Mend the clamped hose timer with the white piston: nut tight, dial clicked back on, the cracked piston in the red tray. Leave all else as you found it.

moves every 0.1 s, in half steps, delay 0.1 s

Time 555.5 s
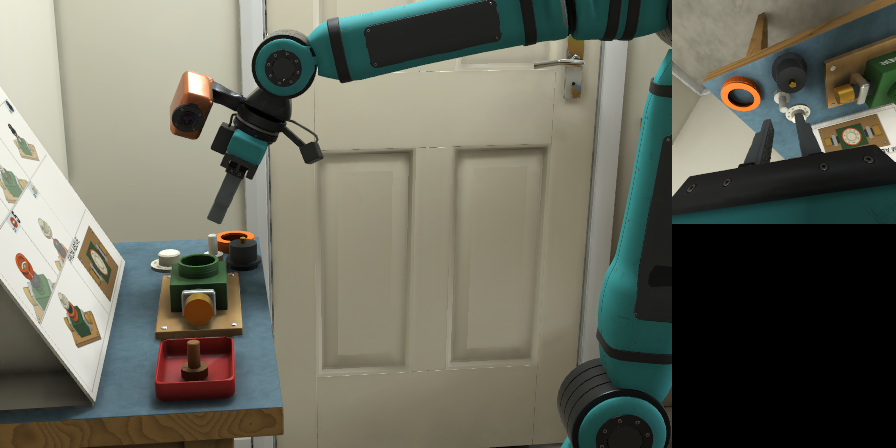C517 R458602584457590501498500400030

R492542499
R489538499
R492526499
hold
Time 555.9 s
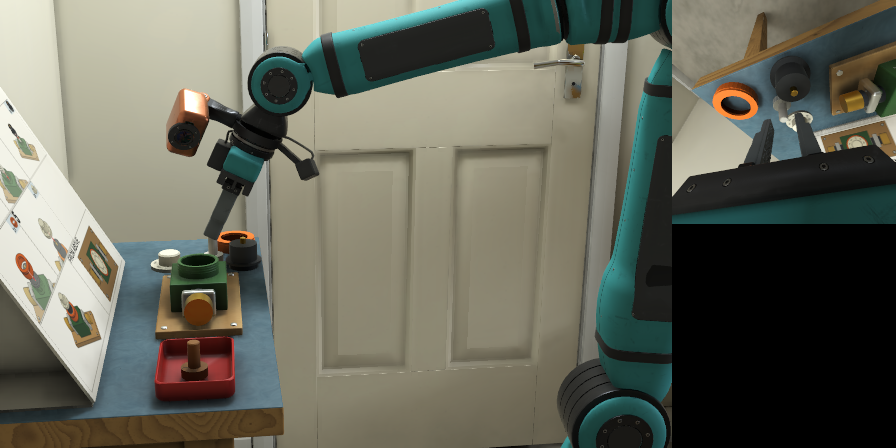C517 R457608584457590501498500400030

hold
hold
R503498500500500500470
hold
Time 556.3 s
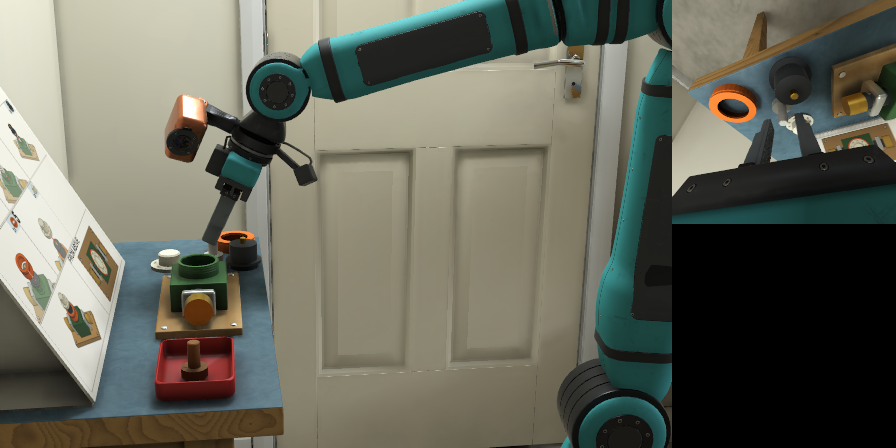C517 R456609584457590501498500400030

hold
hold
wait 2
R500488500
R500474497
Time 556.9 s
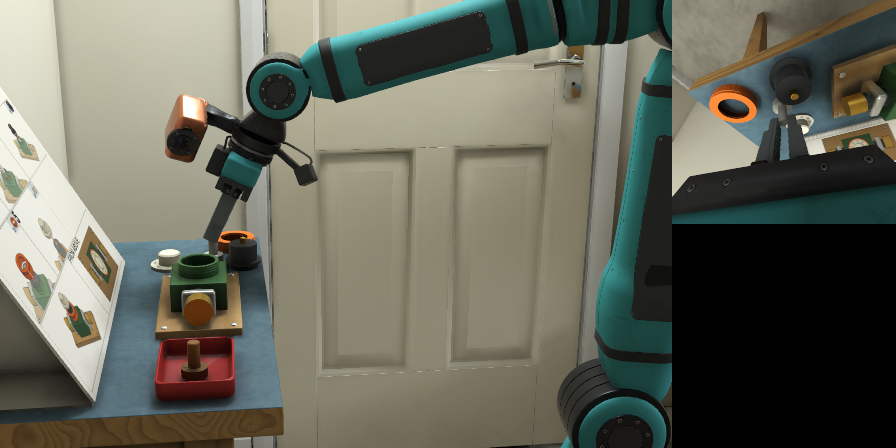C517 R456609584457590501498500400011

R503448480500494500500
R503428458500488500500
R503418425500482500500
R502422398500478500500
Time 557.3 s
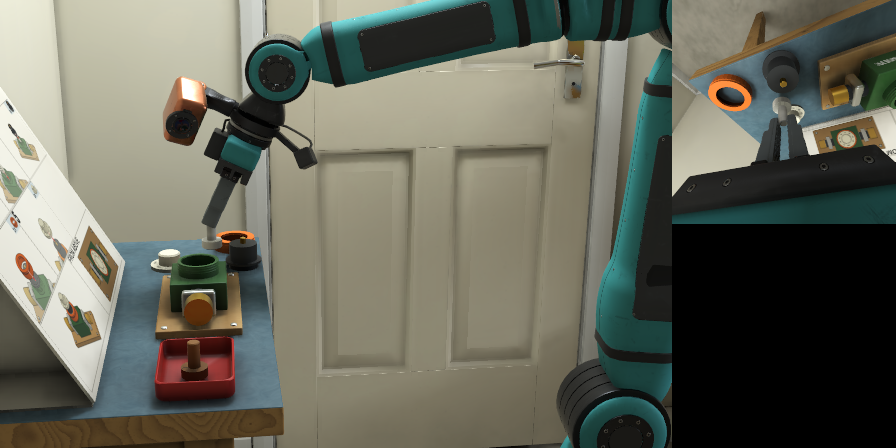C517 R456601580457590500501500400011

R502434375498476501500
R503448364498474501500
R504464361497476500500
R503476366497476500500
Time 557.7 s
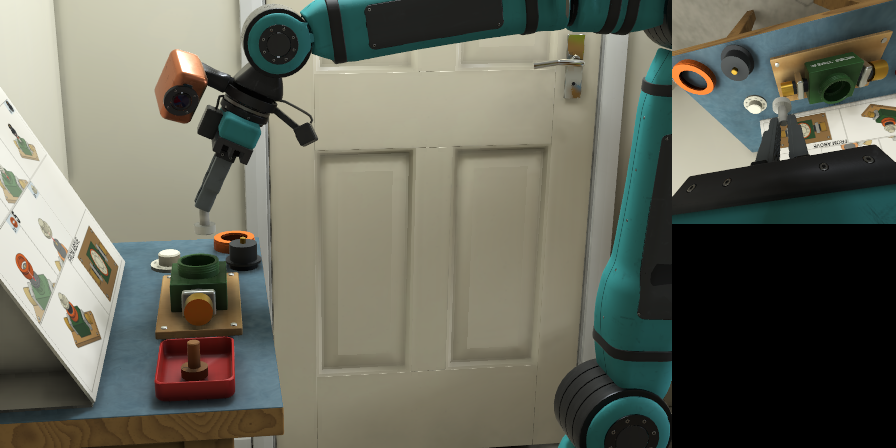C517 R456591560457590494514501401011

R503494389497480500500
R504508416498484501500
R504514449
R502514476
